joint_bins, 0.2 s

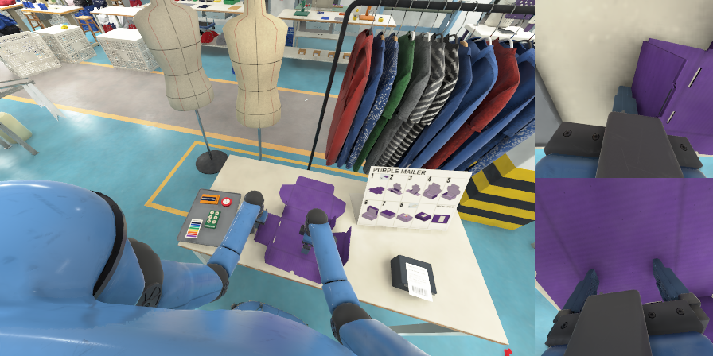R joints -25 13 76 0 -89 -64, 473 -35 15, 0 0 -100, 100 -2 0, 90. L joints 0 7 84 1 -90 0, 475 209 13, 1 -2 -100, -1 -100 2, 0. Torso joints 781. Camera 98 26 882, 60 21 -77, 33 -94 0

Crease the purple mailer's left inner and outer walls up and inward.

128 128 128 128 128 128 245 126 128 133 128 123 130 1 128
